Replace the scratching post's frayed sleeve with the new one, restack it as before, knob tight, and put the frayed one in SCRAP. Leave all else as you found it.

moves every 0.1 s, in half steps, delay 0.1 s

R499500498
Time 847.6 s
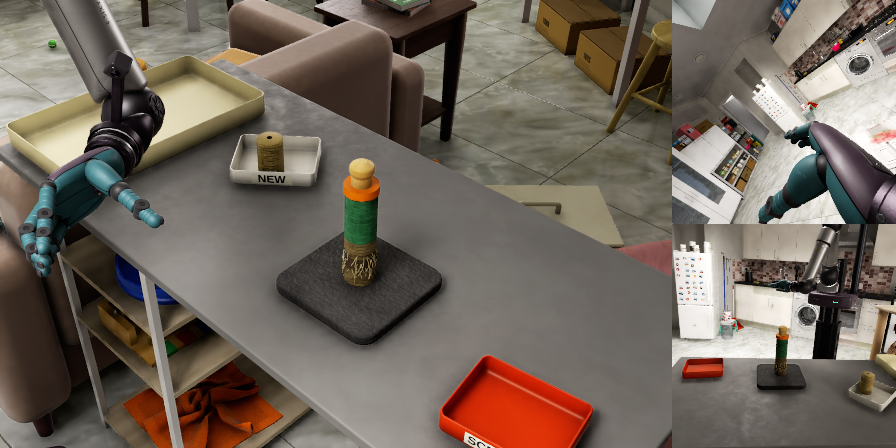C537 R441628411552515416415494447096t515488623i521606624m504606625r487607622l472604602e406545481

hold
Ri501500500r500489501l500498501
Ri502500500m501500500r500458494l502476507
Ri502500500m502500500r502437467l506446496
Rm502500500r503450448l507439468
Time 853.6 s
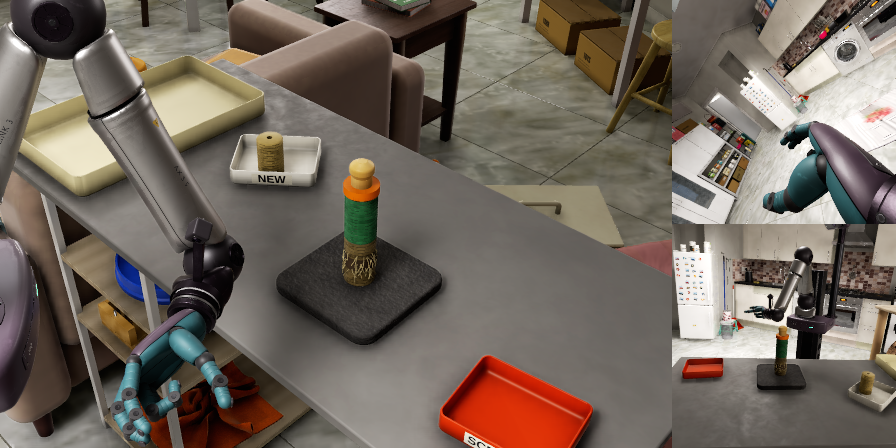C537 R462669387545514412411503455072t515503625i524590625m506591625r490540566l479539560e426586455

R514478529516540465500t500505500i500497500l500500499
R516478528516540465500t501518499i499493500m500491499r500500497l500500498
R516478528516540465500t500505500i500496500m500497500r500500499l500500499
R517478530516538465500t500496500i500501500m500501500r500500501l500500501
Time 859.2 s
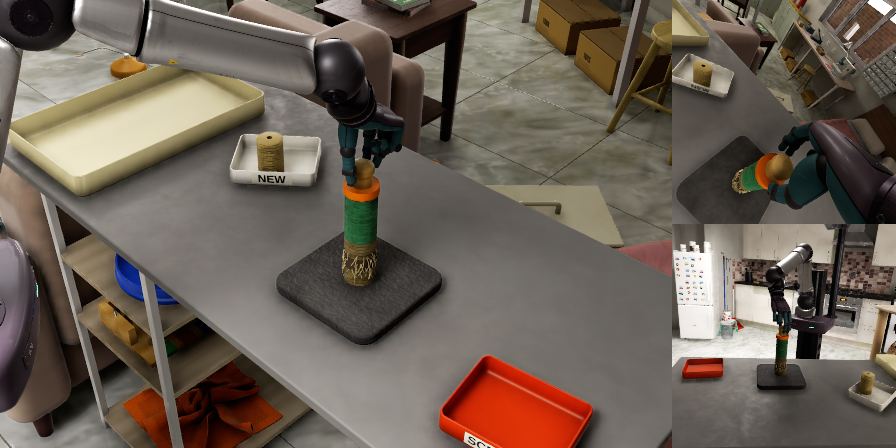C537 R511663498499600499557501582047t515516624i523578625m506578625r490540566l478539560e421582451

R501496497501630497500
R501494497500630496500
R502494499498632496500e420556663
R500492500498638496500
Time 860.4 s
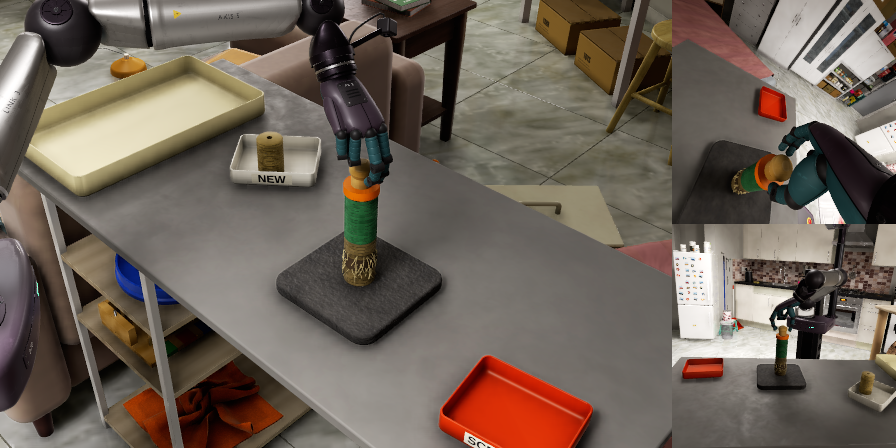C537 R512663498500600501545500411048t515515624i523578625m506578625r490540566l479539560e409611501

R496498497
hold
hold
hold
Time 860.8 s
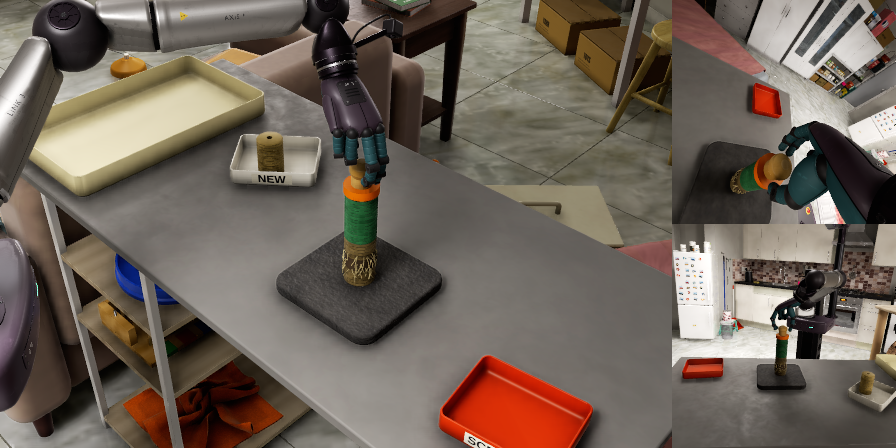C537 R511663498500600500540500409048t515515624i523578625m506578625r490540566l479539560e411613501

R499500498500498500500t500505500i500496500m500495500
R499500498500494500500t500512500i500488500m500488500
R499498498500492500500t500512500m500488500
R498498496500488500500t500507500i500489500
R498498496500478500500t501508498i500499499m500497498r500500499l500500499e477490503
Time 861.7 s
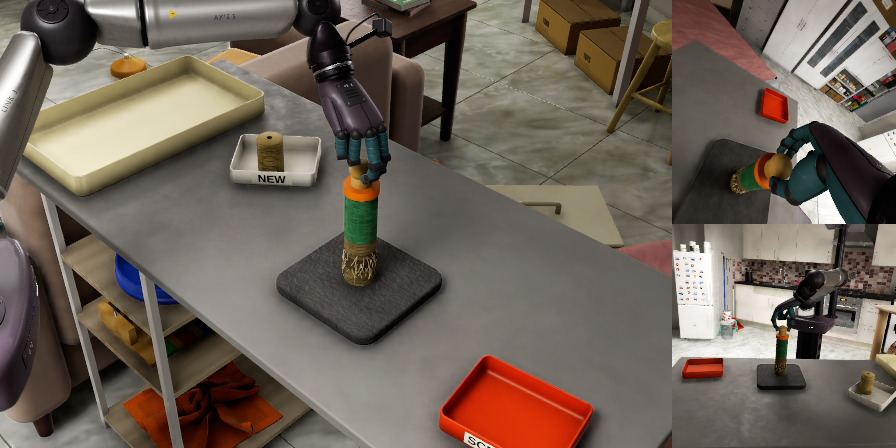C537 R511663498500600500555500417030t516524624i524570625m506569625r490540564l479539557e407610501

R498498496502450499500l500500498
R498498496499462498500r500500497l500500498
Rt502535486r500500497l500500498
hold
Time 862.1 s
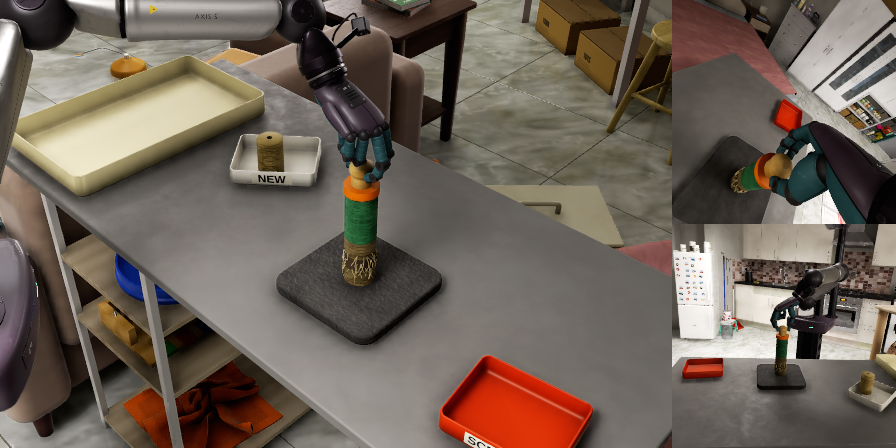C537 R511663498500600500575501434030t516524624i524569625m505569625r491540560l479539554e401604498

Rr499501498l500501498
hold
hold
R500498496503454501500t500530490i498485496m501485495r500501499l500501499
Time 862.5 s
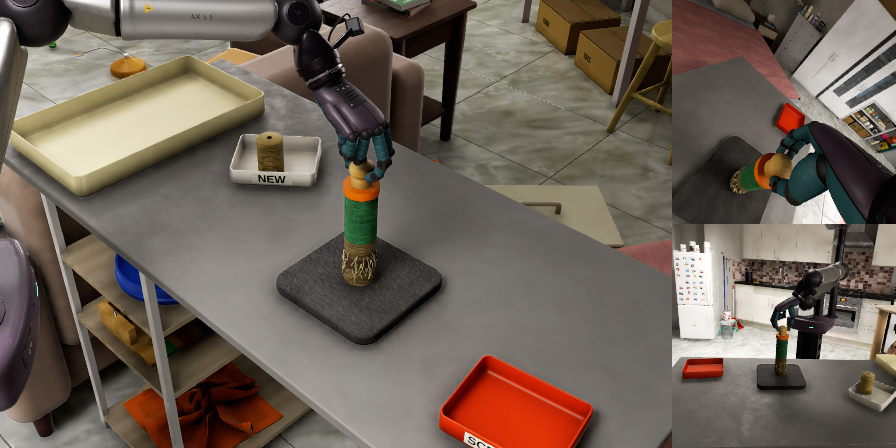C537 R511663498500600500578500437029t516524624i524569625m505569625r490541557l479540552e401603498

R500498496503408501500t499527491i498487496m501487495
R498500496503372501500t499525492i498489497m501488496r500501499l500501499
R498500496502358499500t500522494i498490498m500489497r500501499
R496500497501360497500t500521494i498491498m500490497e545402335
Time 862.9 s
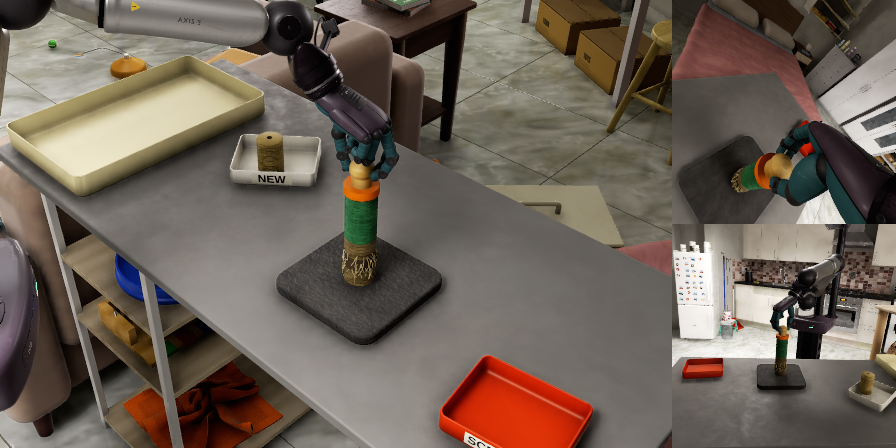C537 R511663498498600501597502475030t515523624i524569625m506569625r490542556l478542551e399593490

R497498499501364497500t499521494r500501499
R497498499500368496500t499520495
R497496499503366496500
R497496499503362496500t499519495i499491498m500491497
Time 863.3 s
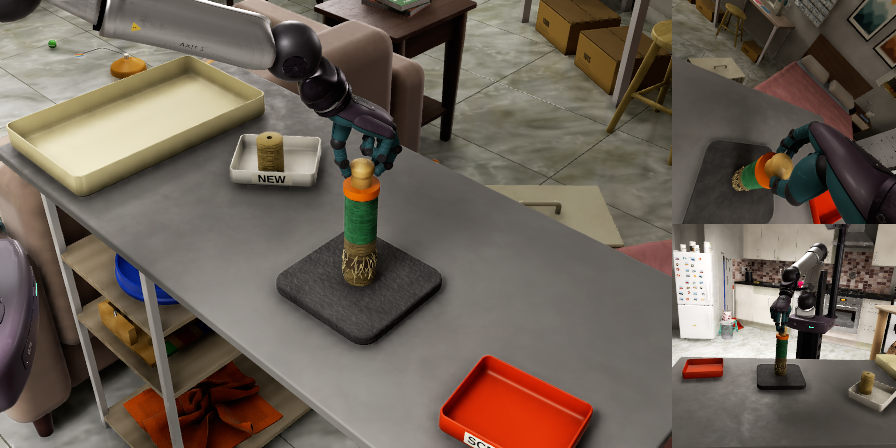C537 R511663498498600499590502544031t516523624i524569625m506569625r490543556l478542551e407580466

R496496497505354497500e604528413
R496496497506348499500
R499496498506344499500
R498496496507348501500
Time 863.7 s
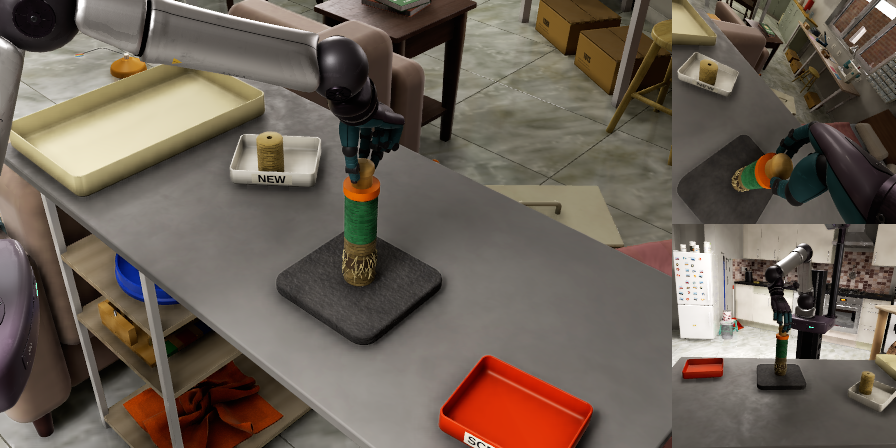C537 R511663498500600498526502597031t514523624i524569625m506569625r490543556l478542551e426585449

R498496496507386501500
hold
R498496496503468501500
hold
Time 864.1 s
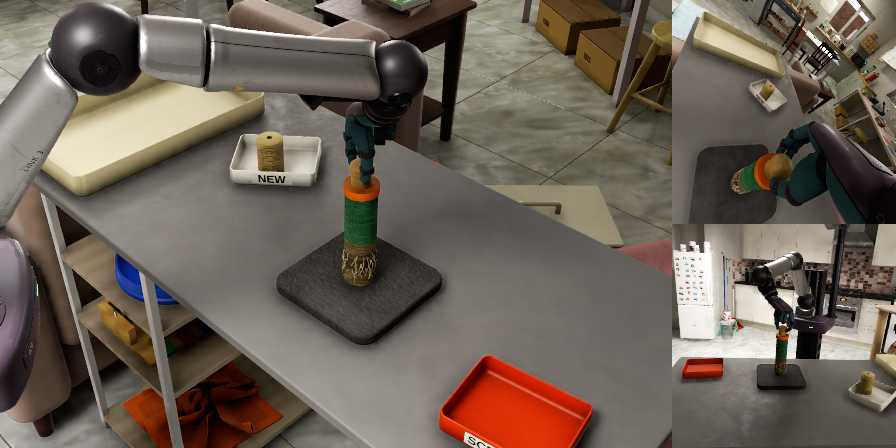C537 R511663498500600500479500598031t515523624i524569625m506569625r490543556l478542551e437594447

hold
hold
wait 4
R497496499
hold
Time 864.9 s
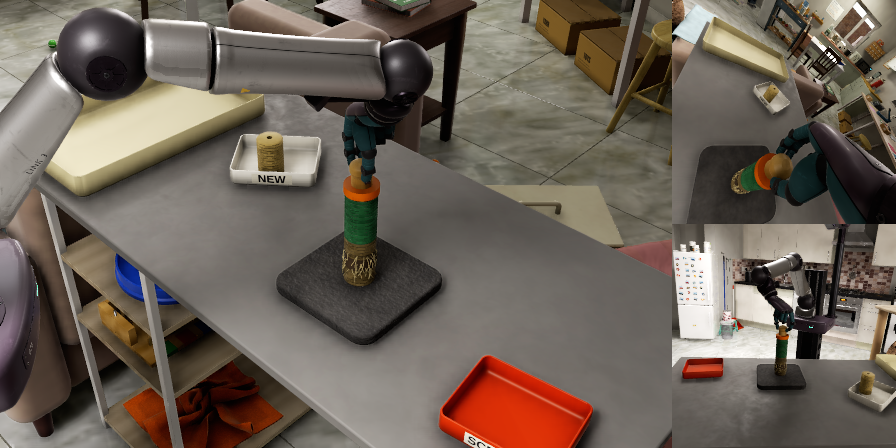C537 R511663498500600500476500597031t514523624i524569625m506569625r490543556l478542551e438595447

hold
R499496498500508500500t500510498i499496499m500495499
R499496498500522500500t500501500i500501500m500499500
R498496501500560500500t500498500i500502500m500502500
R498498501500600500500t500496500i500504500m500504500e415432509
R497498499499632498500t501494500i500507500m500507500r500499502l500499501
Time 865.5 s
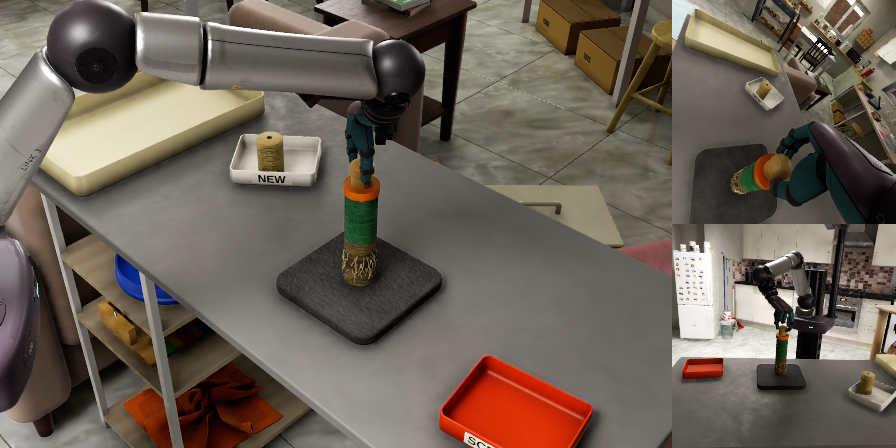C537 R511662498500600500492500600035t514520624i524571625m506571625r490543556l478542551e436593447

R496498497499648498500r500498506l501498505
R499498494499650498500t501498500r500499504l500499504
R499498494501644497500i499501500r500499503l501498504
R501498493501636497500t500501500r500499505l500499504
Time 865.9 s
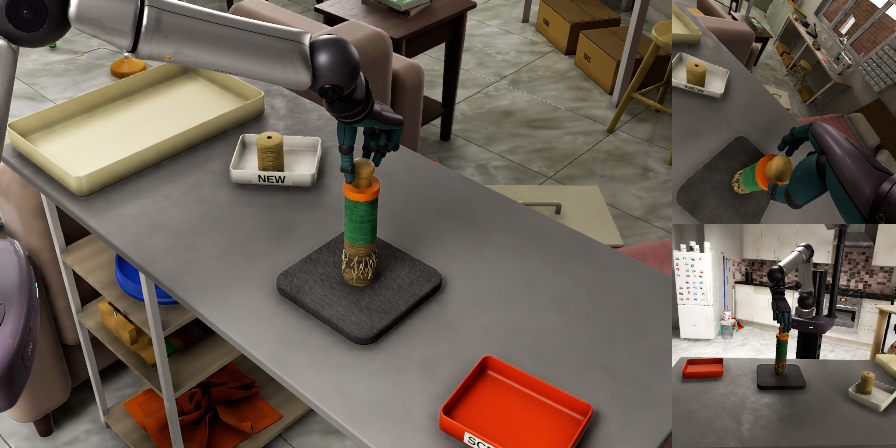C537 R511663498498600499561502579046t515516624i524577625m506577626r490541560l478540555e420582452

R500498496501632497500l501499504e410508621
R501496497500630496500r500500504
R501494497498636496500
R501490497497642495500l500500501
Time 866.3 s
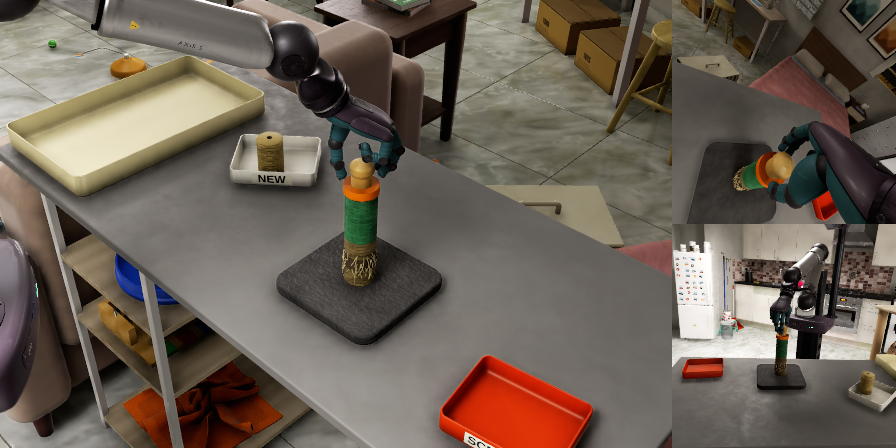C537 R511664498497600501598503522046t515517624i523577625m506577626r490540565l479539559e406581467

R501488497497650495500
R500488500496654496500
R498490501496658496500e545648618
R497494499495650498500t500506500i500494500m500493500
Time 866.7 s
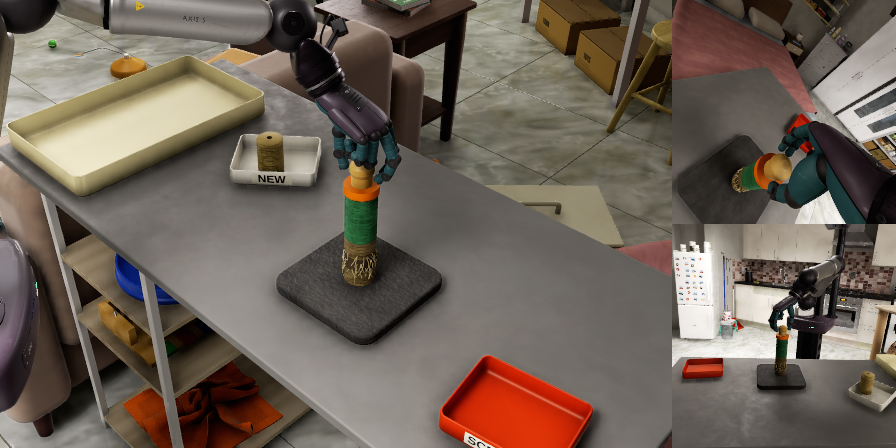C537 R512662498499600502579502439045t515517624i523577625m506577626r490540566l479539560e402600496

R496498497495610498500t500512500i500488500m500488500
R495502498t500505500i500495500m500495500
R494500496497524499500t501505499m500499499r500500499l500500499
R496500497498496501500t502511497i500499499m500496497r500500497l501501498
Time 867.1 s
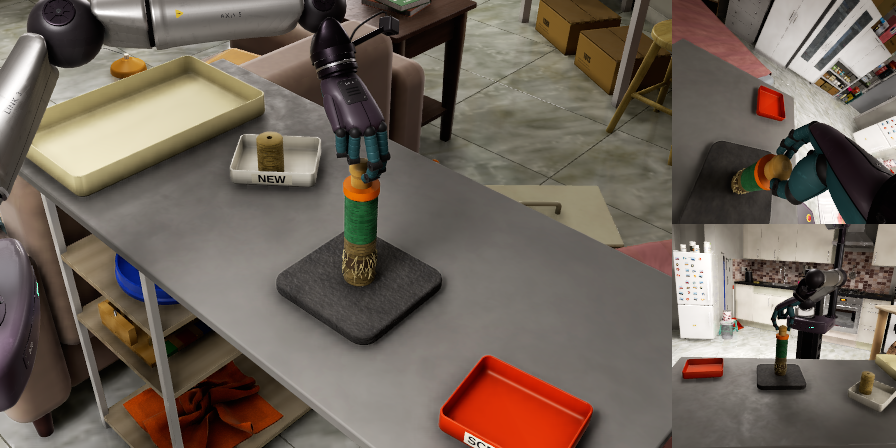C537 R512662498500600501545500410033t514522625i524570625m506571626r490540566l479539560e410612501

R498500496500450500500t502518495i499494498m499492496l501500497
R499500498500404500500t502516496i499493498m499493497r500500497l501501497
R498498496500368500500t501517496i499492498m500492498r500500497
R498500496500352500500r500500497l500500498
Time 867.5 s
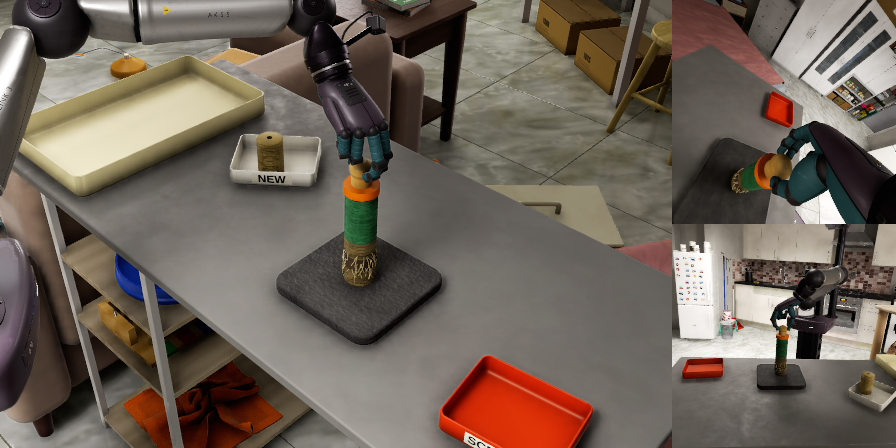C537 R511662498499600501566501425031t515524624i523570625m505570624r490540562l479540556e406608500

R498500496499350498500t501516497m500493499r500500497l500500498
R497502499501352497500t501518496m500493498r500500497l500500498
R497502499501358497500t500518495l500501498e542402334
R497500499501364497500r500501498l500501498
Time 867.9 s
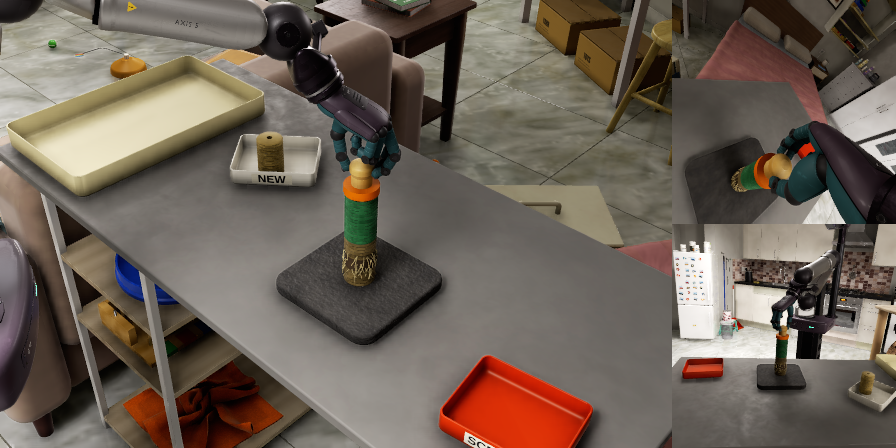C537 R511662498498600500600502494030t516523624i523569625m506569624r490540559l479540554e400588483

R497500499501368497500t499518495l500501498
R497498499503366496500
R497498499504362498500r499501499l500501499e593508391
R499498498506356499500
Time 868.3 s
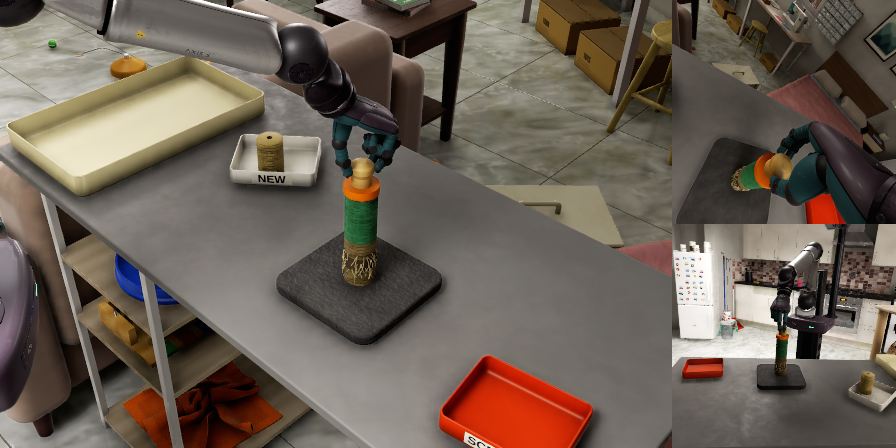C537 R511662498499600498581502559030t516524624i523570625m506570624r491541557l478541552e410579460

R499498498506348499500
R499498498507344501500r500501499
R499498498505348502500
R498498496505386502500
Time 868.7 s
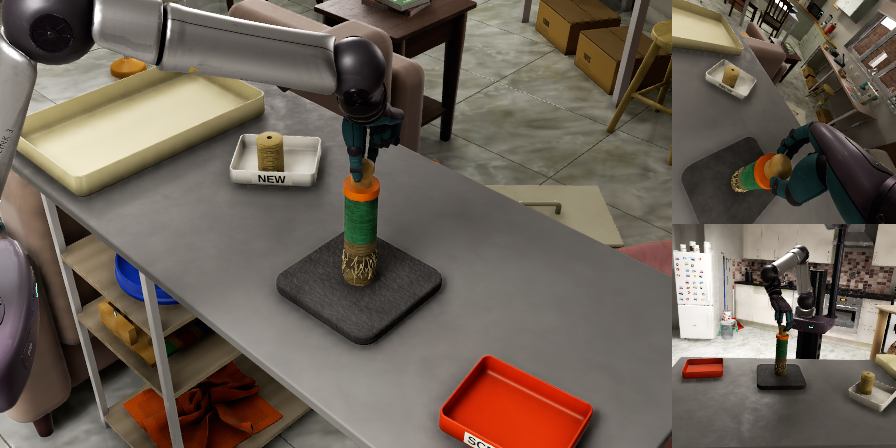C537 R511662498500600498516502599031t515523624i523569625m506569624r490542556l478542551e426585448

hold
Rt498519496
hold
R499498498501496502500
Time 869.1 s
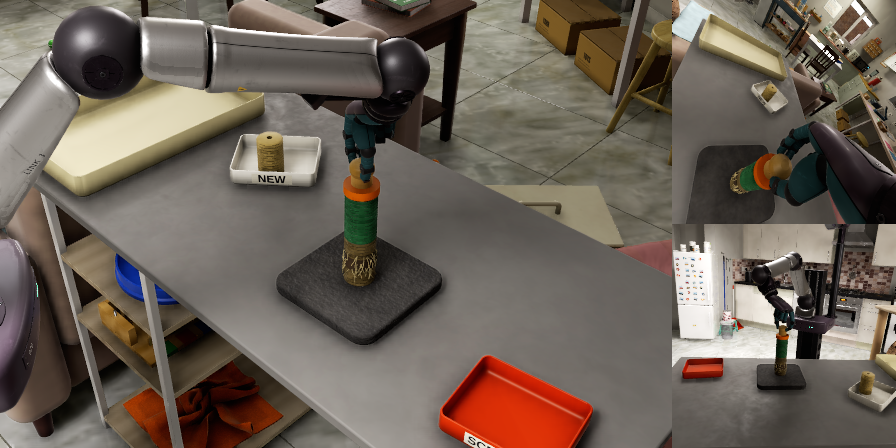C537 R511662498501600500477500597030t515523624i523569625m506569625r490542556l478542551e438594447

R499500498
hold
R499500498501502502500t499514497i500495499m500495499
R499500498501508502500t500505499i500498500m500498500
R500500500501522502500t500499500i500501500m500501500
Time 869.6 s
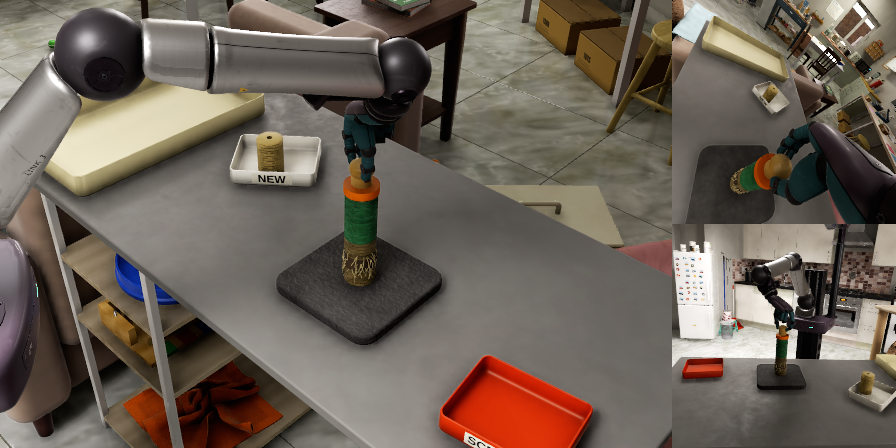C537 R511662498501600500476500597031t515524624i524569625m506570625r490542556l478542551e438595447

R498500501501560502500t500497500i500503500m500503500e452458506
R498500501498600501500t500495500i500505500m500505500
R497498499500632500500t500494500i500507500m500506500r500500503l501498502
R496498497500648500500t501495500i500504500r500499504l501497503
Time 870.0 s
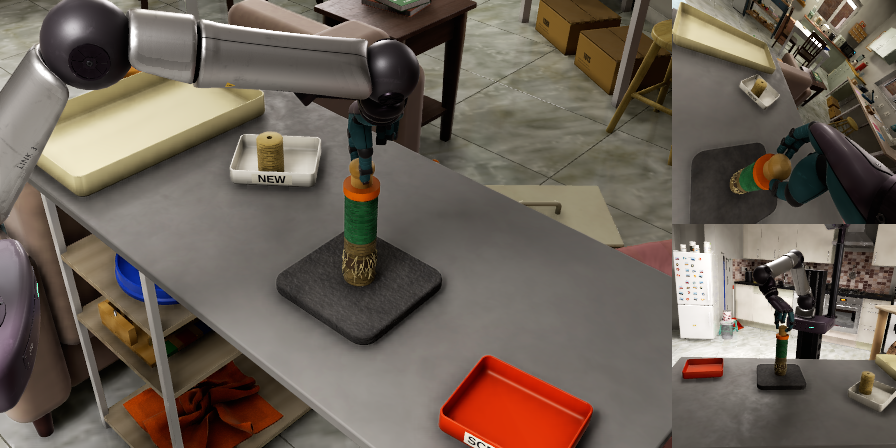C537 R512662498500600500499500600038t514519624i524572625m506573625r490542556l478542551e433590447

R499498494502648499500t501498500r500498507l500499504
R499498494502644499500t500501500r500500504l500499503
R500498496501636497500r500500504e403484597
R500496496501632497500t500501500r500500502l500500502
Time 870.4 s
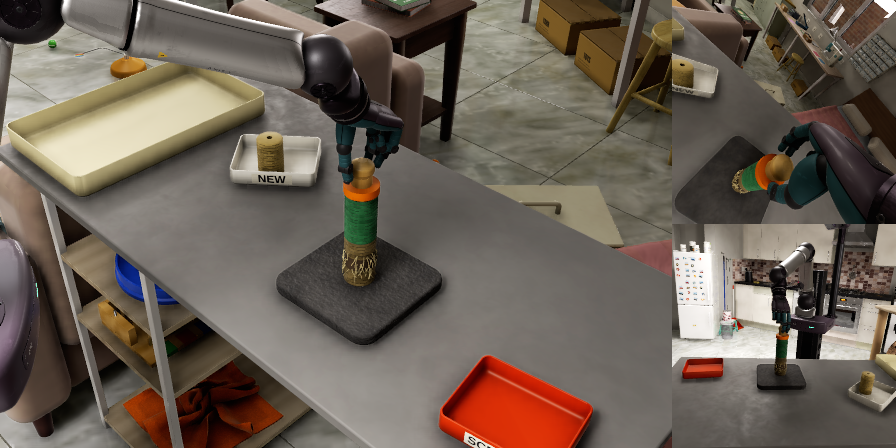C537 R511663498499600499568502573046t515516624i524576625m506577625r490541562l478539555e416580453

R501494497498630496500r500500502l500500502
R501492497498634496500r500500502
R502490499498638496500r500499501l501500502
R502488499497646495500r500499501
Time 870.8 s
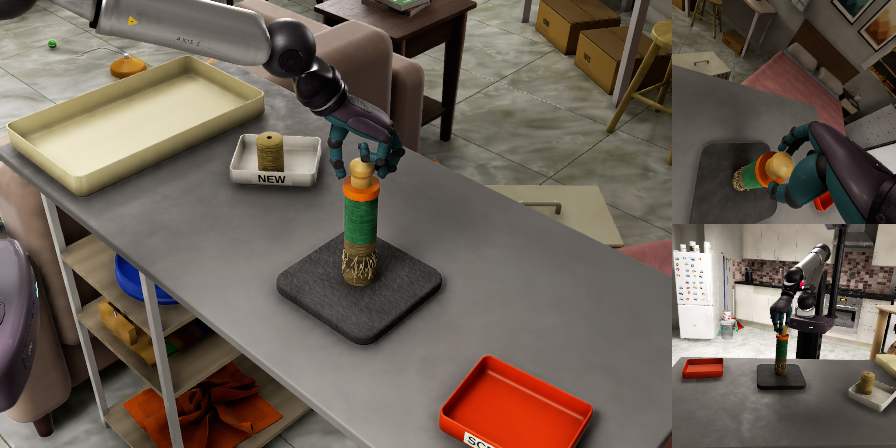C537 R511664497497600500599503514045t515517624i524576625m506577625r490541565l478539557e404582472

R500488500497652495500l501500502
R500490500496658496500l500500501e540646621
R498494501496654497500t500505500i500496500m500495500e578642584
R496498500495616498500t500512500i500489500m500488500
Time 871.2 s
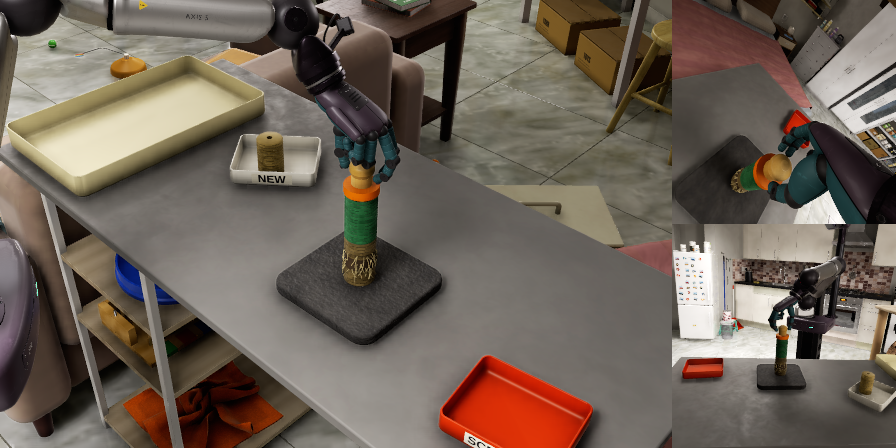C537 R512662497499600502581502441045t515517624i524576625m506577625r490540566l479539559e401599495

R494500501496568500500t500505500i500495501m500495500
R493500499498526501500t501504499i499500500m500500499r500500499l500500499
R495500498498500501500t502510497i499500499m500498498r500500497l500500498
R498500496500456500500t502517496i499495498m500494497l501500497
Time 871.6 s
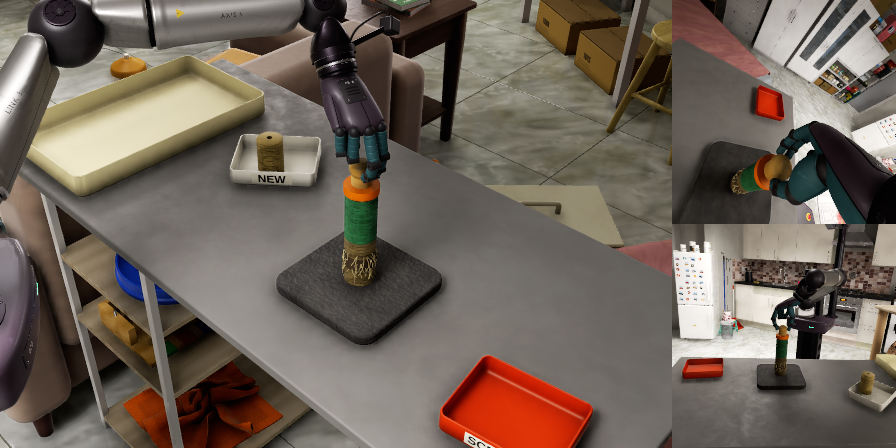C537 R512662498500600500544500410034t514522625i524570626m506571625r490540566l479539559e410612501

R498498496500410500500m500493498r500500497
R498498496500372500500t501516496i500492499m500491498r500500497l501501497
R498498496500352500500t501517496r500500497
R499500498499348498500r500500497l500500498
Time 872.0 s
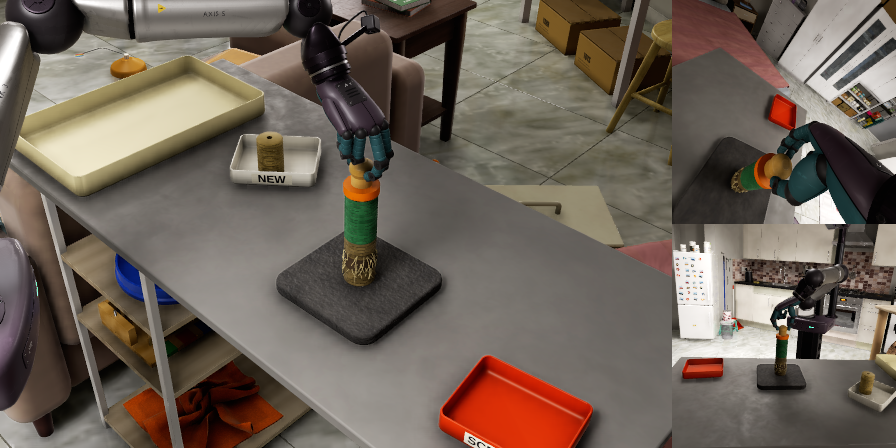C537 R511662498499600501572501430031t516524624i523570625m506570624r490540562l479539556e403604498

R497502499501350497500r500500497l500500498
R497502499501358497500
R497500499501364497500t499518495m500493498r500501498l500501498
R497500499501368497500e572458348
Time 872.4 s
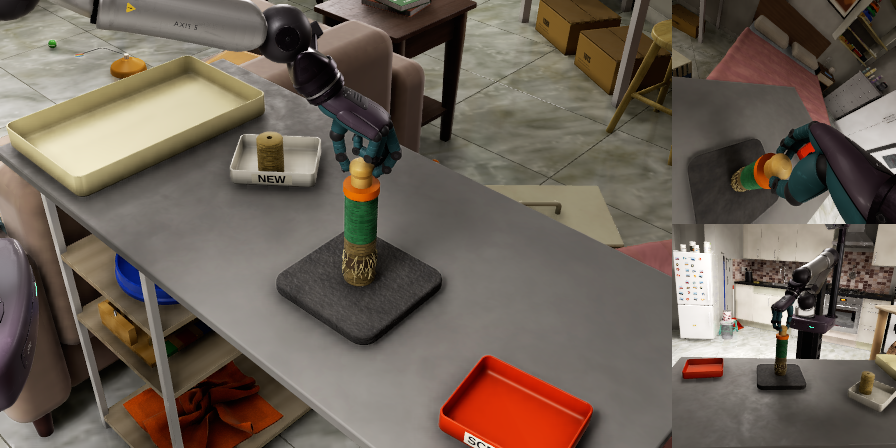C537 R511662498498600500599502510030t516523624i524569625m506569624r490540558l479540553e405582471

R497498499503366496500
R497498499504364498500t499517496r499501499l500501499
R497498499504356500500
R499498498504350500500
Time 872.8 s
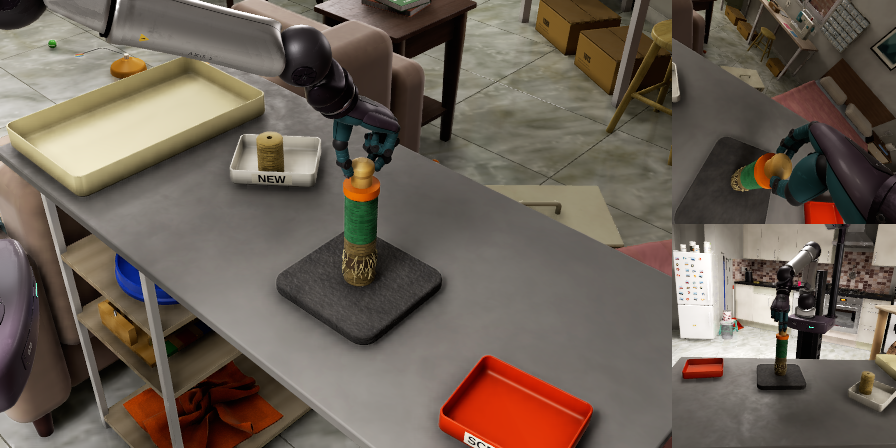C537 R511662498499600498576502565030t515524624i524569625m506570624r490541557l478541552e413579456

R499498498505344502500r500501499e628576456
R499498498505346502500
R498498496505382502500
R498498496505428502500
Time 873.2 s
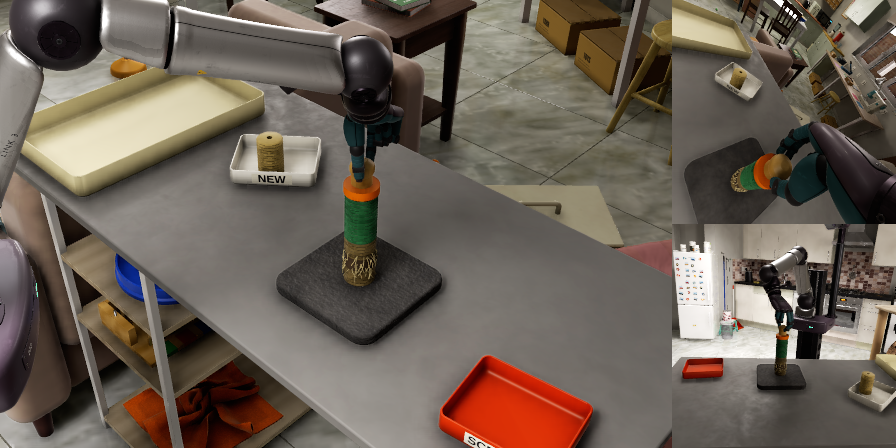C537 R511662498501600498508502600031t515523624i524568625m506569624r490542556l478541551e431588447

R498498496504466503500
hold
hold
hold
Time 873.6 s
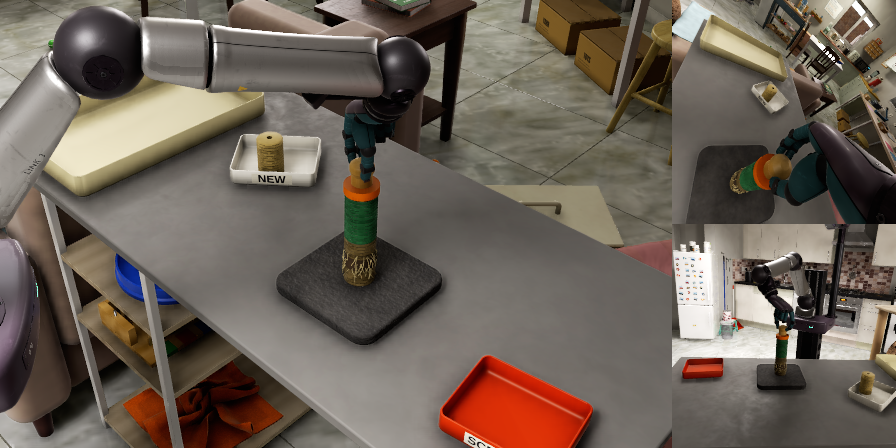C537 R511662498501600500477500597031t515523624i524569625m507569625r490542556l478541551e438595447

hold
R497500499500508500500t499515497i499495499m500495499
R497500499500522500500t500506499i500498499m500498499
R497500499500560500500t500499500i500501500m500501500
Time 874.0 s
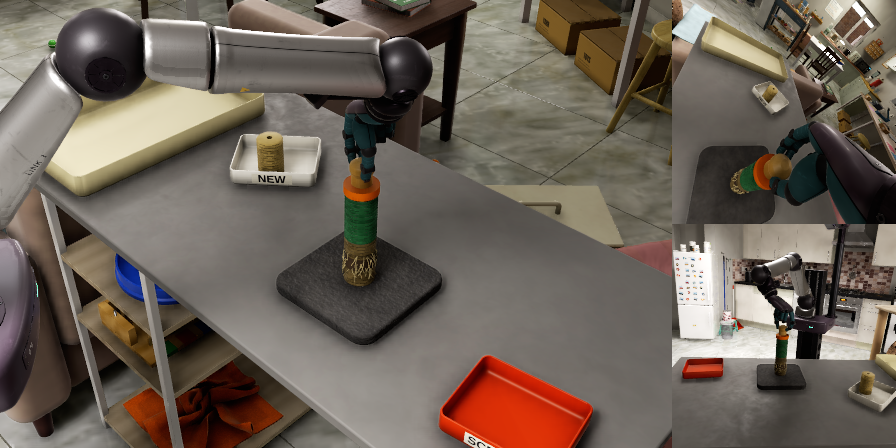C537 R511662498500600500478500597031t515523624i524569625m507569625r490542556l478541551e438595447

R498500501500600500500t501497500i500503500m500503500
R497500499500632500500t501496500i500505500m500505500
R497498499500648500500t501495500i500507500m500506500r500498503l500499503e380426537
R497498495501648497500t500496500r500498506
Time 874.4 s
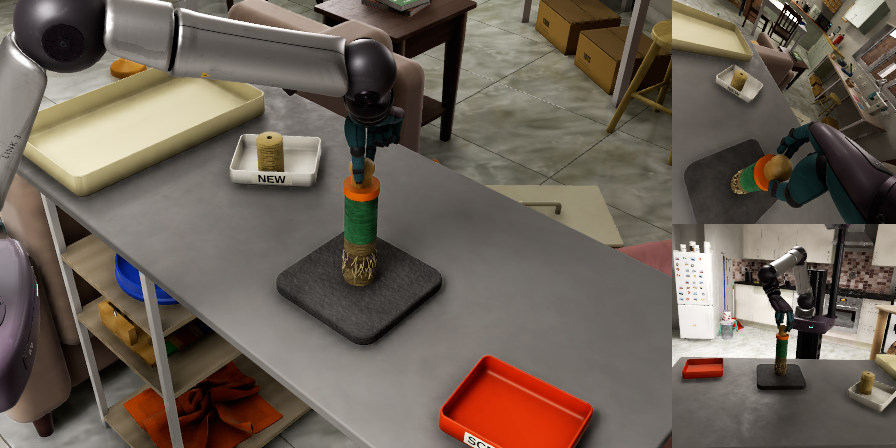C537 R511662498499600499526501597040t515518624i524573625m507573625r490542556l478541551e429587447

R499498494501644497500t500498500r500500505l501498504
R500496496501636497500r500500503l501499504
R501496497501632497500t500501500r500500502l501499504
R501494497500630496500r500500502l500500504e417532644
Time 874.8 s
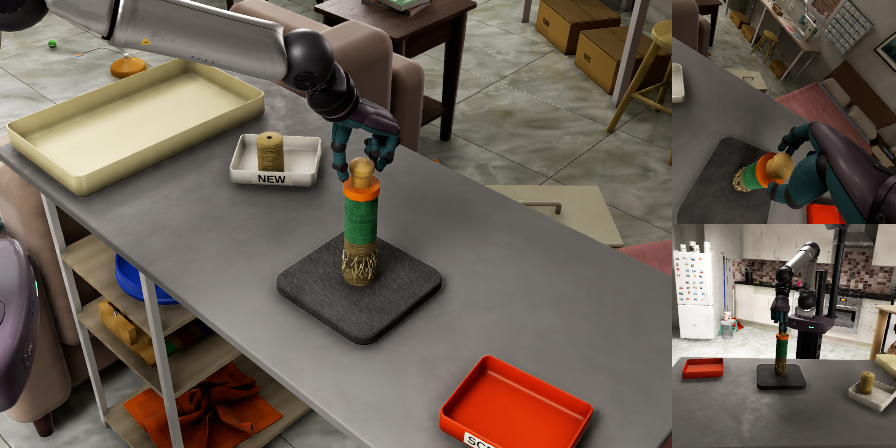C537 R511663498498600500589502545046t515516624i524577625m507577625r490541562l479539557e409579460

R501494497498632496500r500500502l500500502
R501490497497638495500r500500502l500500501
R502486499496646496500r500500502
R500486500496652496500
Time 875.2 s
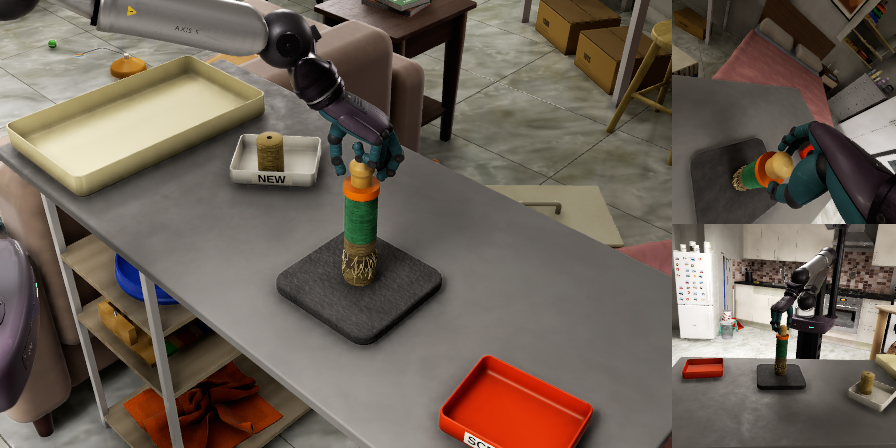C537 R511663497497600501599503486045t515517624i524577625m507577625r490541565l479539559e402585478

R500490500496656496500r500500501
R497494499496652496500t500505500i500496500m500496500
R496498500496614497500t500512500i500489500m500489500
Ri500489500m500489500
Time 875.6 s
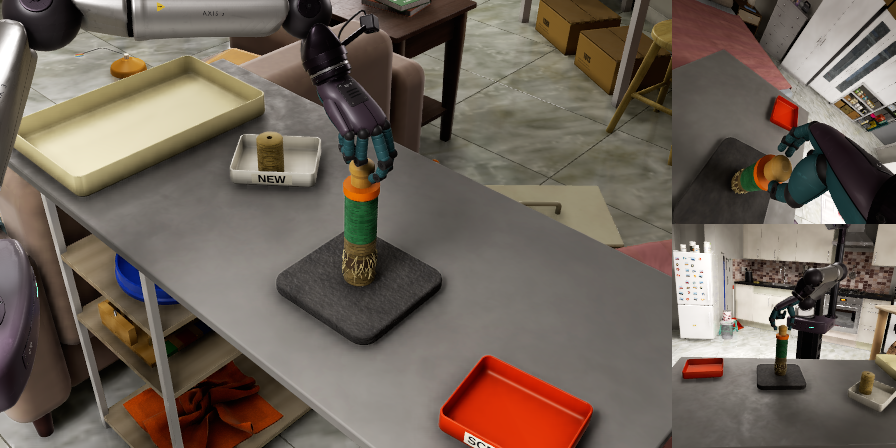C537 R512662498500600502560501420040t515519624i524575625m507574625r490540566l479539559e404604497

R495500498498526501500t500503499i499500500m499500500
R496500497498500501500t502509497i499501499m499499498r500500498l500500498
R496500497498456501500t502516496i498497499m499495497r500500497l501500497e464474500
R498498496500410500500i499494498
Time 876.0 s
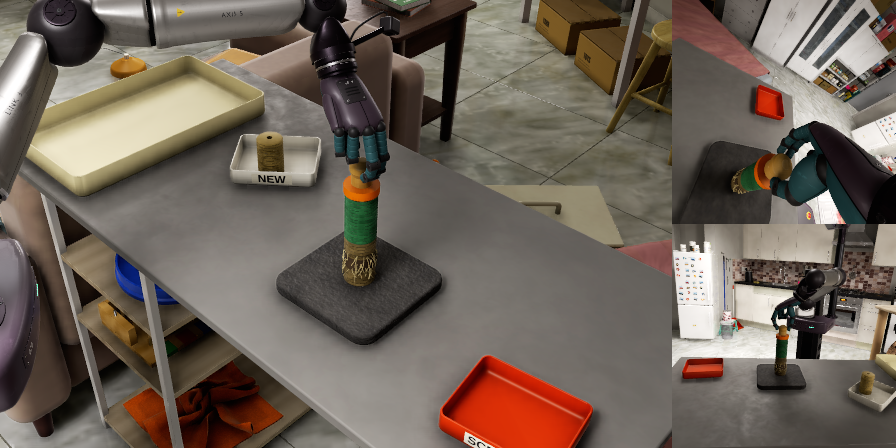C537 R511662498500600500545500411032t515523624i524571625m506571625r490540565l478539558e410611500

R498496496500372500500t501517496i499491498m500491498r500500497l501501497
R498498496500352500500r500500497
R498500496499348498500l500500498
R496500497501350497500t500518496r500500497l500500498
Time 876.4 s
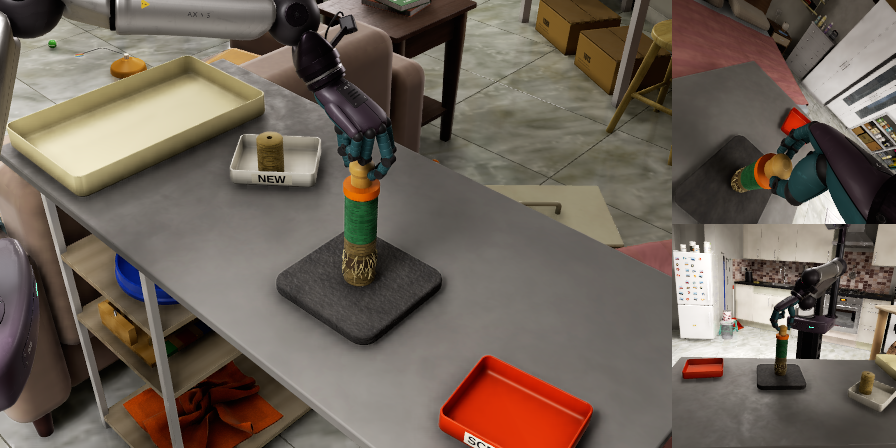C537 R511662498498600501589502454031t516524624i523569625m506569625r490540561l479540555e401598494

R497500499501356497500t499518496i500493499m500493498l500500498
R497500499501364497500e558430335
R497498499501368497500t498518496r500501498l500501498
R497498499503370496500
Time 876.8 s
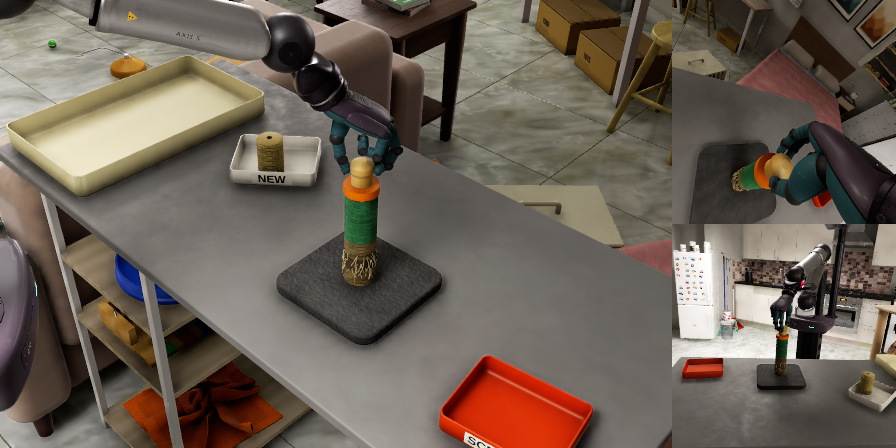C537 R511662498498600499596502527031t516524624i524570625m506569625r490540559l479540553e405581470

R497498499504368498500
R499498498504360498500r499501499l500501499e600528414
R499498498504352500500
R499498498507346501500
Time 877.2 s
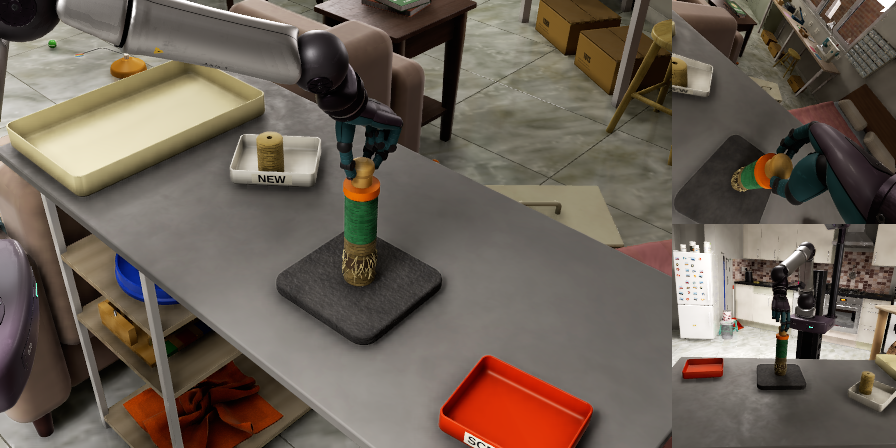C537 R511662498500600497557502582031t515524624i524569625m506570625r490542557l478541551e417580452

R499498498507344501500r500501499
R500498496505378502500
R500498496505422502500
Rt498519495
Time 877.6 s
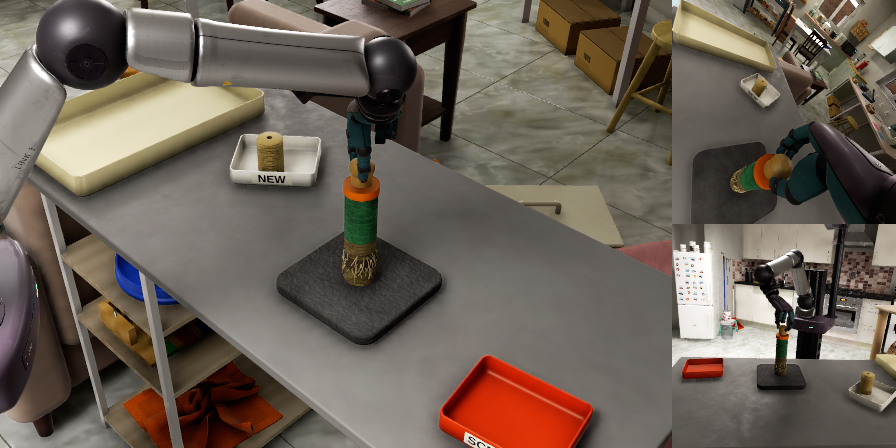C537 R511662498501600499486501599031t516523625i524569625m506569625r490542556l478542551e434591446

hold
hold
hold
R500498500501508502500t498515496i499494499m500494498
